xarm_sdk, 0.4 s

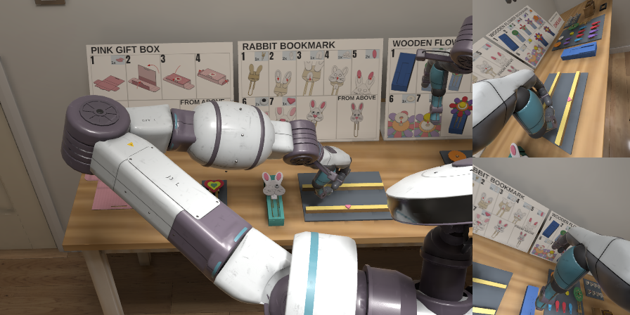R 704 -50 293, 0 0 -100, 100 0 0, 119, tips 21 -14 152, 30 130 154, 6 130 155. L 590 162 58, -1 -1 -100, -81 59 0, 0, tips 24 -45 133, 27 -71 135, 9 -55 81. Base. Camera -373 231 1049, 72 13 -68, 17 -99 -1
right.set_servo_cartesian([704.4, -50.3, 292.6, 180.0, -0.1, 90.0])
right.set_gripper_position(850)
right.move_thumb(21.3, -13.6, 151.9)
right.move_index(29.9, 129.6, 153.6)
right.move_middle(5.7, 130.2, 154.5)
left.set_servo_cartesian([589.9, 162.0, 57.8, -179.9, -0.8, -126.0])
left.set_gripper_position(0)
left.move_thumb(24.0, -45.1, 133.2)
left.move_index(27.0, -71.2, 135.4)
left.move_middle(8.9, -55.5, 80.6)
base.move(0.0, 0.0, 0.0)

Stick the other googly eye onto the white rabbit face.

right.set_servo_cartesian([704.6, -50.7, 292.5, 180.0, 0.0, 90.0])
left.set_servo_cartesian([598.3, 256.4, 57.3, -179.9, -0.3, -123.8])
left.move_thumb(25.1, -51.4, 130.3)
left.move_index(28.1, -65.6, 132.9)
left.move_middle(8.9, -55.5, 79.1)
base.move(0.0, -0.1, 0.0)
